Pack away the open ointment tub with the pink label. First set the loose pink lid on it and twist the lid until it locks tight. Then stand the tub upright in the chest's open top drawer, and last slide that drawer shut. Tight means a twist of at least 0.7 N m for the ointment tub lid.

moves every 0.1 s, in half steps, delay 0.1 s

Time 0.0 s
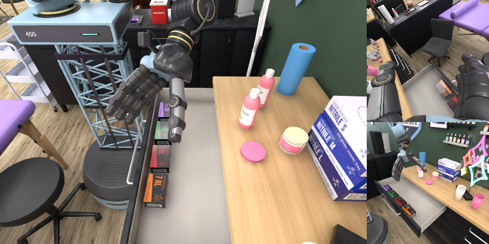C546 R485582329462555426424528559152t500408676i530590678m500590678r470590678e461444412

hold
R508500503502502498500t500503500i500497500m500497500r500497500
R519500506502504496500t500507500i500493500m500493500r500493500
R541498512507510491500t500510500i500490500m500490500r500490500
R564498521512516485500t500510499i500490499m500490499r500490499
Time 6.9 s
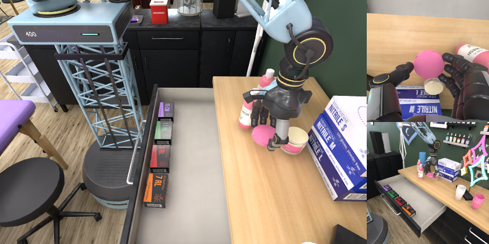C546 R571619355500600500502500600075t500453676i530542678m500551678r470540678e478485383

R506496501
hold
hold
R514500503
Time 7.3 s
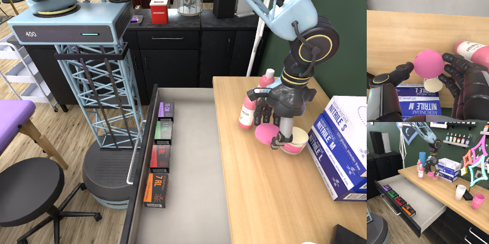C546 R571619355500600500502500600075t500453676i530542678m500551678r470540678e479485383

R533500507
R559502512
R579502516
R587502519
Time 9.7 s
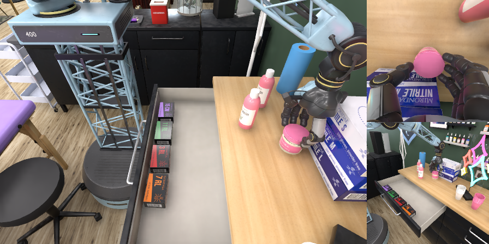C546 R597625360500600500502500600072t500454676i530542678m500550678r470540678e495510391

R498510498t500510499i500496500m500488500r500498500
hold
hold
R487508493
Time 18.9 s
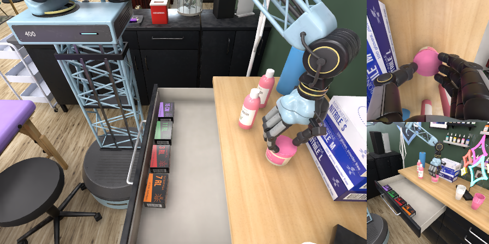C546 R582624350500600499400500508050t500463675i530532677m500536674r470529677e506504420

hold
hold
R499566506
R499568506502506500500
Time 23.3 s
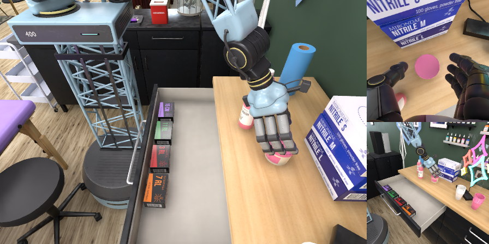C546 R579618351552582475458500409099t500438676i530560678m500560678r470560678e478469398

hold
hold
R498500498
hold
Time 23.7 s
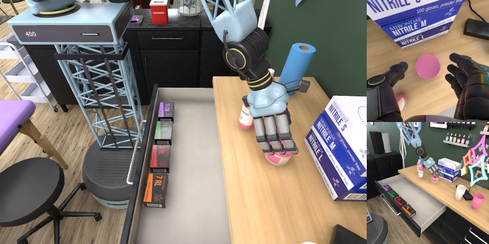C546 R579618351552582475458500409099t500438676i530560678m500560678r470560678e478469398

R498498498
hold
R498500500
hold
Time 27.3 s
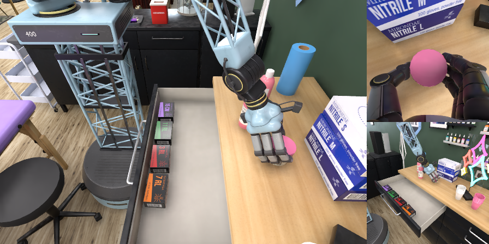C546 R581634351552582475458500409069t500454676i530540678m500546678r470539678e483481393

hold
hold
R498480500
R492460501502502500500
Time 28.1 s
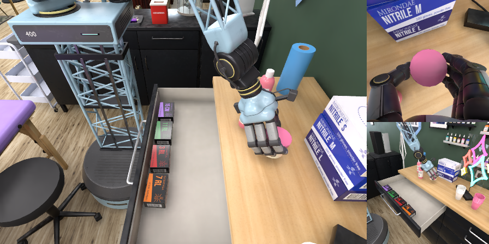C546 R569622351551582474455500411069t500454676i530540678m500546678r470539678e474468393

R387500503500506500500
R387500503500506500500
R387498503502506500500
R387500503502506502500
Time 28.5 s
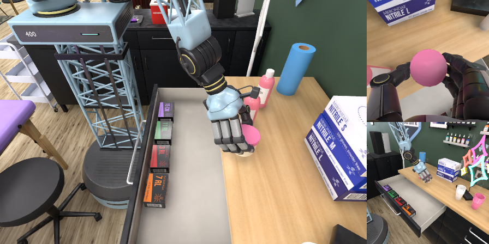C546 R545622352550582472451500413069t500454676i530540678m500546678r470539678e461461385

R387502503502506502500
R391504503500506500500
R395522501500506500500
R407546503502506500500
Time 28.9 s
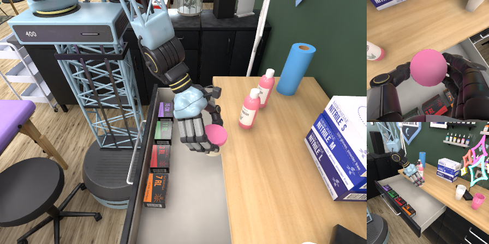C546 R522624352549582469447500415069t500454676i530540678m500546678r470539678e449458378

R438576502e501556448
R470598501e527584448
R494610499e539600450
R502608500e537604453
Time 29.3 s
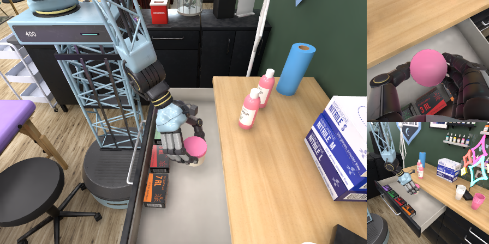C546 R513644352548582469445501416069t500454676i530540678m500546678r470539678e453474366

R504596500e534596463
R504582500e529584473
R502560500e520562482
R500540500e511542489
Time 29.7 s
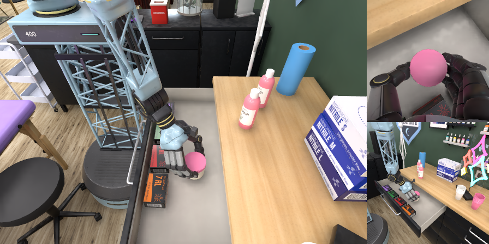C546 R514662352548582469445501416069t500454676i530540678m500546678r470539678e458491360

R498526502e507530493
R498522502e507524495
R500512500e502514496
Re500508498
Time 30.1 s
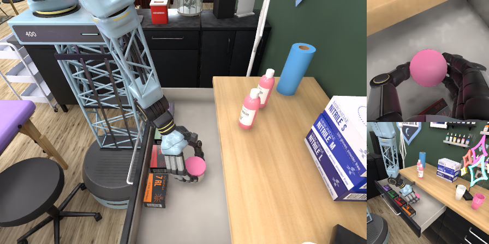C546 R514666352548582469445500416069t500454676i530539678m500546678r470539678e460496359

hold
hold
R498508500t500510498i500496499m500492499r500496499
Rt500499500i500499500m500499500r500499500
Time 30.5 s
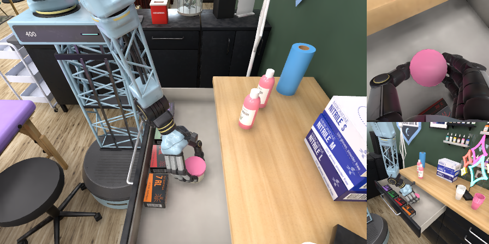C546 R514666352548582469445500416069t500454676i530539678m500546678r470539678e460496359

Ri500501500m500501500r500501500
hold
Rt500501500i500502500m500501500r500502500
Rt500499500m500501500r500502500
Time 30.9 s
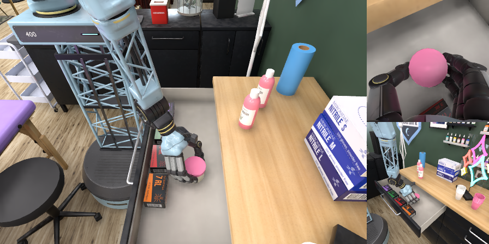C546 R514667352548582469445500416073t500451676i530541678m500547678r470540678e460497358

Rt500496500i500506500m500505500r500506500
Rt500491500i500511500m500510500r500512500
Rt500489500i500514500m500511500r500514500
Rt500492500i500511500m500507500r500511500
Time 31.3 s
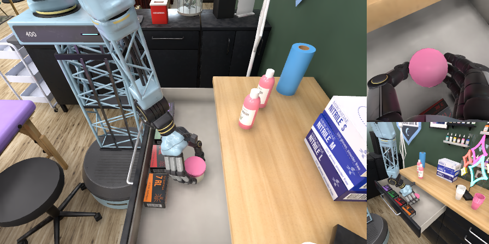C546 R514667352548582469445501416088t500445676i530550678m500556678r470550678e459497358

Rt500496500m500502500
Rt500499500m500499500
hold
hold
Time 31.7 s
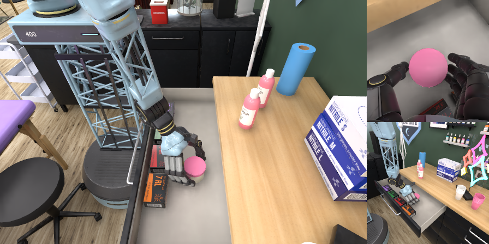C546 R514667352548582469445501416093t500441676i530556678m500558678r470556678e459497358

R498480502t500498500i500502500m500501500r500503500
R496458502
R492428501i500502500
R488410499t500502500i500498500m500498500r500497500
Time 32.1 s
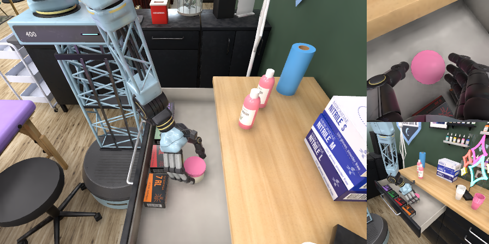C546 R513659352548582469445501416095t500440676i530558678m500558678r470558678e457488360

R472402501500502502500t500506500i500494500m500495500r500493500
R452410501500504502500t500510500i500490500m500491500r500490500
R426436501502506502500t500511500i500489500m500489500r500489500
R404468498502508502500t500510500i500488500m500489500r500489500e441460492
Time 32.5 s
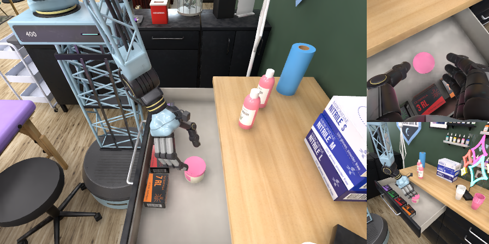C546 R503640352546582468443500418079t500448676i530549678m500550678r470549678e446470365

R392490497502508502500t500510500i500488500m500489500r500488500e442482480
R390500499502508502500t500510500i500488500m500488500r500488500e442492474
R389502501504510502500t500511500i500488500m500488500r500488500e439496472
R390502499504510502500t500512500i500488500m500488500r500489500e436498473
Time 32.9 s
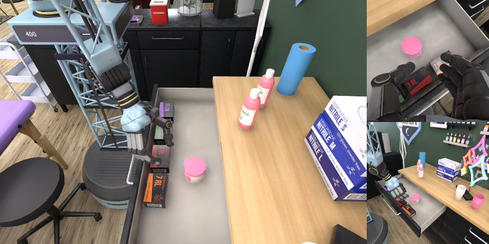C546 R480639352543584466438500422054t500459676i530535678m500537678r470535678e434467360

R390502499502510502500t500512500i500495500m500489500r500491500e434498473
R390502499502510502500t500507500i500495500m500495500r500496500e432500475
R390502499502510502500t500505500i500497500m500496500r500497500e428500477
R390506499502510502500i500499500r500499500e428504475
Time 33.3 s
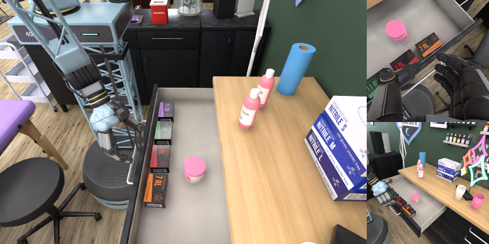C546 R456639351539585464432500427035t500469676i530527678m500527678r470527678e419467355

R398522500502508502500t500508498i500496499m500495499r500496499e433524467
R410544499502508502500t500502500i500499500m500499500r500499500e450550457
R444574498502506502500t500505499i500497500m500497499r500498500e491582449
R476594498t500499501i500500501m500501500r500501501e518606445
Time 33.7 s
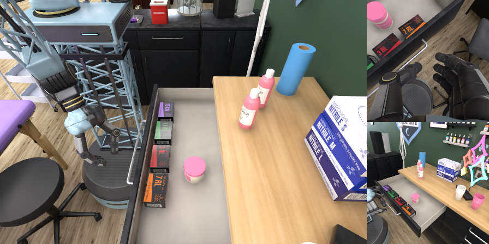C546 R438648351536586463428500430028t500473675i530525678m500524678r470525677e409477346

R500602500e527618450
R508598501e526612458
R506580501e521590470
R506556501e516566484
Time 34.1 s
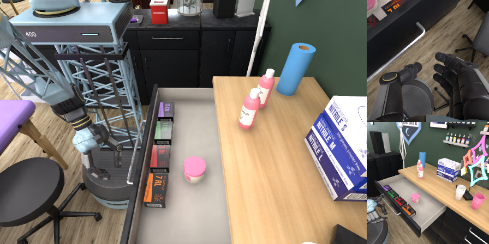C546 R438669351536586463428500430029t500473676i530526678m500525678r470526678e413500337

R504528500
hold
R500500500
hold
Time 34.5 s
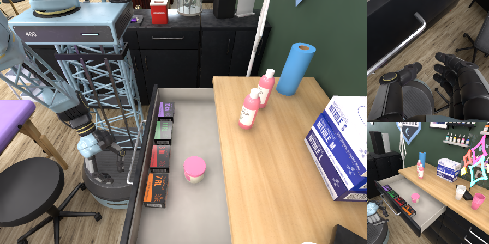C546 R439672351536586463428500431029t500473676i530526678m500525678r470526678e414504336

hold
hold
R512498505
R527500511
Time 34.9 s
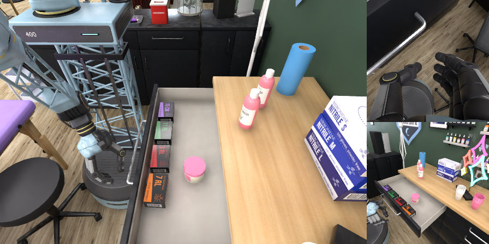C546 R440672351536586463428500431029t500473676i530526678m500525678r470526678e415504336

R539500514
R543500514
R547500511500498500500
R552500505500496498500e541498512
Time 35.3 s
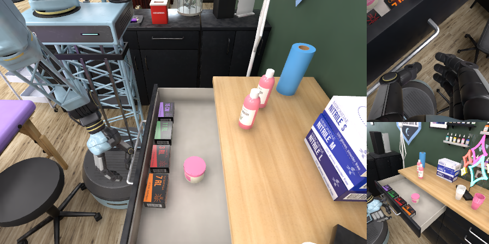C546 R448672354536586463428500430028t500474676i530526678m500525678r470526678e423504338

R570500501498492498500t500498500
R584500500498488498500
R595500500498486498500
R597498498498484500500t500497500e561490528
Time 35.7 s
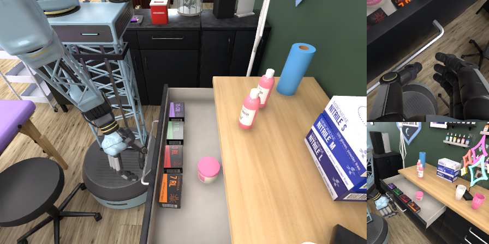C546 R465673354540585466434501425028t500473676i530526678m500525678r470526678e433504341

R599498498498484498500e559490528
R599500500498484498500
R597500498498486498500
R597498498498486498500
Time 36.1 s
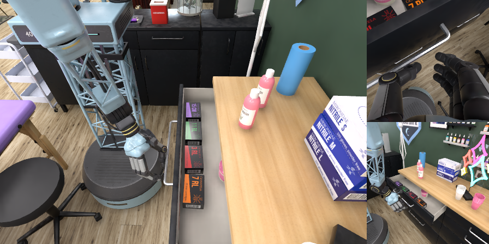C546 R486673354546584470444501417030t500472676i530526678m500525678r470526678e444502347

R597498498498486498500e544498525
R595498498498486498500e546500527
R589498497498486498500e540502524
R579498498498488498500e532504519
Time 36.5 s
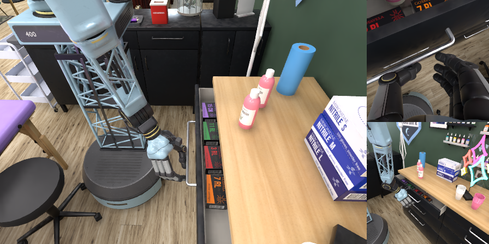C546 R506672354550583474453500412030t500472676i530526678m500525678r470526678e453502352

R567498497t500499501e528504517
R557498498e530502519
R550500499500500500500e532502521
R544500500t500501500
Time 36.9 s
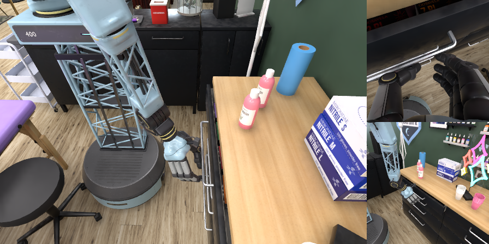C546 R519672353551582475456500410031t500471676i530526678m500525678r470526678e459503356

R536500500
R530498499
R526498499t500501500
R522500500
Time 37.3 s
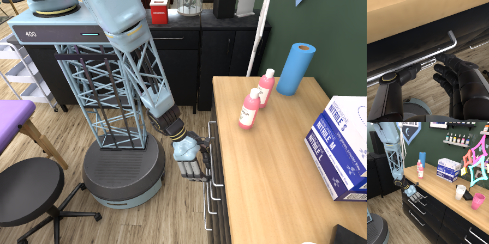C546 R526672353551582475456500410030t500472676i530526678m500525678r470526678e463503358

R516498502
Rt500499500
R512498497t500498500
Rt500497500
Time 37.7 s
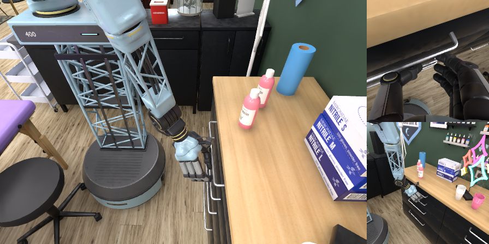C546 R526672353552582476458500409027t500475675i530526678m500525678r470526678e462504358

R508498497t500495501i500501500m500501501
R498498498t500491501i500504500m500505501r500504500
R482498500t500493501i500501500m500501500r500501500
R454494501t500490501i500504500m500504500r500504500
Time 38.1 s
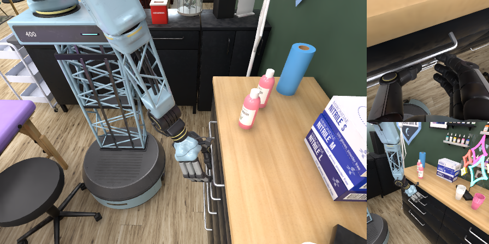C546 R525672353552582475457500410035t500470676i530528679m500528679r470528678e462503357

R430486501t500492500i500506500m500506500r500506500
R422472500t500492500i500509500m500509500r500509500e456470481
R421462502500500500500t500492500i500511500m500511500r500511500e449460483
R427458503t500493500i500509500m500509500r500509500e447458485
